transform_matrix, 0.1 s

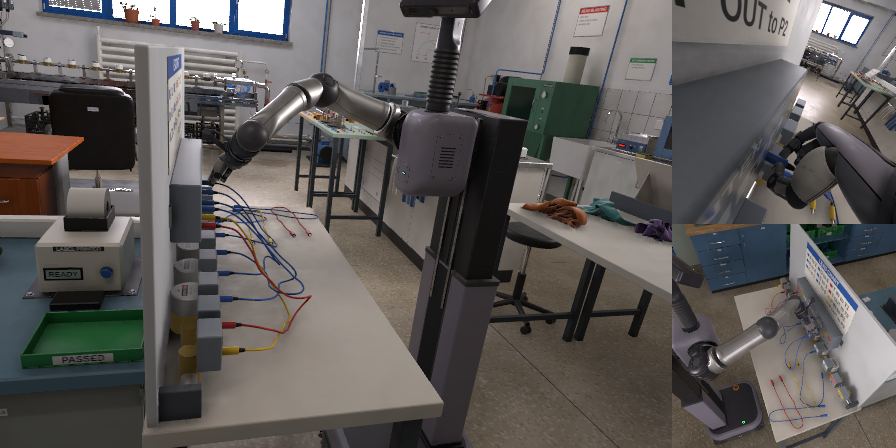R 623 -38 1033, 50 -4 -87, -8 -100 0, 1, tips 14 29 91, 15 47 93, 5 38 53, -9 36 47. Base. Camera 643 1133 1352, -28 -90 -32, -96 26 10
matrix: 0.864 -0.075 0.498 0.623 -0.066 -0.997 -0.036 -0.038 0.499 -0.001 -0.867 1.033; gripper: 0.001; thumb: 0.014 0.029 0.091; index: 0.015 0.047 0.093; middle: 0.005 0.038 0.053; ring: -0.009 0.036 0.047
base: 0.000 0.000 0.000

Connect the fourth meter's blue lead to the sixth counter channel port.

matrix: 0.865 -0.076 0.497 0.623 -0.066 -0.997 -0.037 -0.038 0.498 -0.001 -0.867 1.033; gripper: 0.000; thumb: 0.015 0.028 0.091
